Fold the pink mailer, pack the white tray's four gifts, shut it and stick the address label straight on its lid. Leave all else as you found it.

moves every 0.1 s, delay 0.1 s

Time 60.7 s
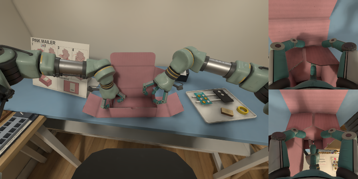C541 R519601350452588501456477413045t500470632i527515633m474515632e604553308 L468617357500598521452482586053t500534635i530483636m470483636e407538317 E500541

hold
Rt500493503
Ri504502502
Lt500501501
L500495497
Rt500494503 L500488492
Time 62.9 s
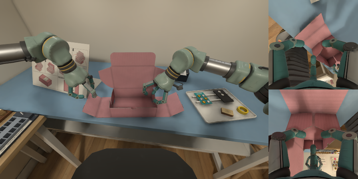C541 R519601350452588501456477413045t500470632i527515632m474515632e604553308 L445594348524597507517489598055t500536637i530483636m469483637e380532296 E500541

L484516501502523494500e491512494
L484517501503523494500e492513495
L487514501503519495500
hold
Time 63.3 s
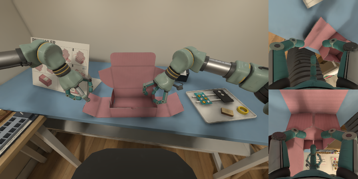C541 R519601350452588501456477413044t500470632i526516632m474515632e604553308 L439599348532595502541485590055t500536637i531483636m469483637e376536293 E500541

hold
Ri504502503 L500500500500501500500
hold
hold
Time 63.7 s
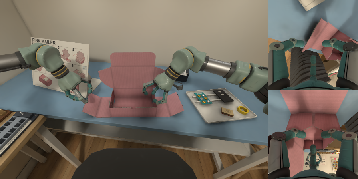C541 R519601350452588501456477413044t500470632i526516633m474515632e604553308 L438601348534594500547483587055t500536637i531483636m469483637e375538293 E500541

Ri505501502
L501501499
L503513500
L506528500
Ri505501502 L513537500
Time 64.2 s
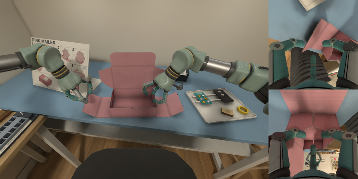C541 R519601350452588501456477413044t500470632i526516633m474515632e604553308 L438602348534594500547483587055t500536637i531483636m469483637e375539293 E500541

L521536500
L531525500
L538511500501499499500
L536491500503500496500
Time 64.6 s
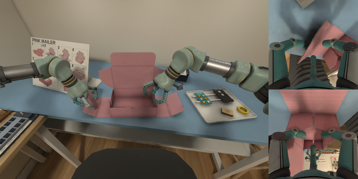C541 R520601350452588501456477413044t500470632i526516633m474515632e604553308 L444614348534594500547483587055t500536637i531483636m469483637e378544297 E500541

L531475499505500493500
Ri505500501 L526464498509500493500
L525461497511500495500i499500501
Rt500496502 L530463498512500502500
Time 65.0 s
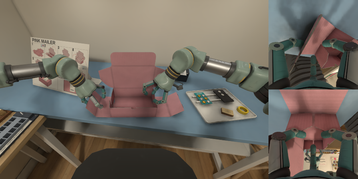C541 R519601350452588501456477413045t500470632i527516633m474515632e604553308 L455609348539592504546476586056t500536637i532482636m469483637e380544299 E500541

Ri505499502 L536468499511499509500
Rt500500501i499498500m502499499 L543476499509498516500e546459528
Rt500503499i495496498m505497498 L546484500508496520500i496502499e560457533
Rt500504499i494495498m506497498 L544491501506496521500
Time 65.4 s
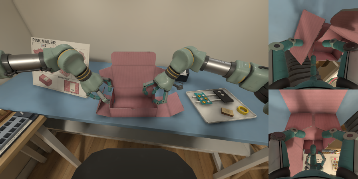C541 R520601350452588501456477413047t500469633i528517632m474515632e604553308 L466598348533593517547468583057t500536637i533481638m469483637e386535303 E500541

Rt500503499i495496498 L534495500505496517500i498501499
Rt500500501i498499500m501500500 L503488499503498507500i500500499
Rt500498501i501501501m498501501 L471478498502501495500i501500500
Rt500497502i502501501m497502501 L445472499502503486500
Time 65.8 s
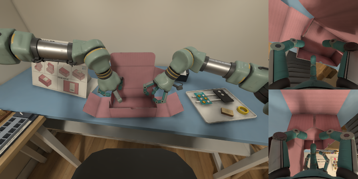C542 R519602350452588501457477413034t500474630i522513630m479512630e604553308 L476595348513596524549473583054t500536637i529483636m469483637e403524310 E500541

Ri503501501m497502501 L436473500504506482500
Rt500497502 L439480501506509483500
Ri504502502m498501501 L448486502508512486500
L461493502510515491500
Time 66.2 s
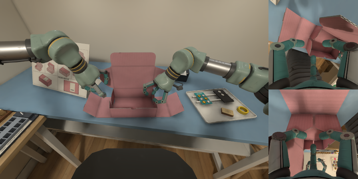C542 R520602350452588501456477413038t500472631i522513630m476514632e605553308 L458587349531592526548462579055t500536637i530483637m469483637e381529296 E500541

L473498501512518495500
L482503500513519498500
Rm499500500 L486504500513520500500
L488505500513520501500
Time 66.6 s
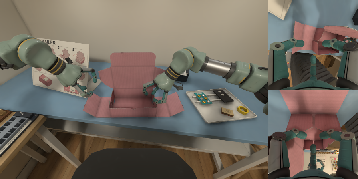C541 R519602350452588501456477413040t500472631i523514631m475515632e604553308 L447585350544585529558448563055t500536637i530483637m469483637e369537285 E500541

Rt500497502 L489506500513520501500
L490507500513520501500
L491507500513520501500e493510491
L491506500513520501500e495508493
